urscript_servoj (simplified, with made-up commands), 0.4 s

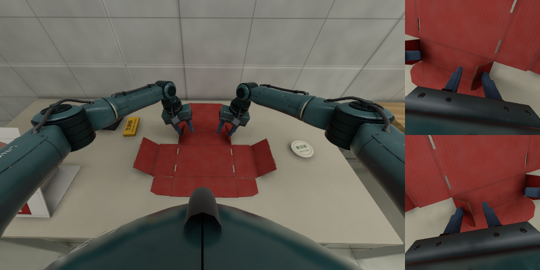R joints 75 19 -93 54 97 -66 34, 585 -97 60, 1 27 -96, 3 96 28, 45. L joints 73 14 -88 48 92 -69 31, 591 73 62, 0 -27 -96, 1 96 -27, 45. Torso joints 444. Base. Head 0 48. Camera 107 0 570, 67 0 -74, 0 -100 0
right: servoj([1.3082, 0.3281, -1.6294, 0.9410, 1.6899, -1.1457, 0.5901])
right: rq_move(151)
left: servoj([1.2735, 0.2373, -1.5323, 0.8399, 1.6133, -1.2088, 0.5402])
left: rq_move(151)
set_torso([0.444])
set_base([0.000, 0.000, 0.0000])
set_head([-0.0003, 0.8382])

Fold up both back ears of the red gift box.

right: servoj([1.3219, 0.3282, -1.6380, 0.9416, 1.6811, -1.1729, 0.6014])
left: servoj([1.2856, 0.2446, -1.5423, 0.8554, 1.5977, -1.2263, 0.5573])
